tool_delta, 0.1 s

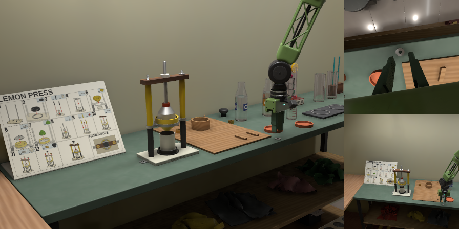R 405 502 1589, 0 100 -1, -74 -1 -67, 31. Base. Camera 536, -1 25 97, 100 3 0

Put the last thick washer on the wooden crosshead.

R502496504501500499500
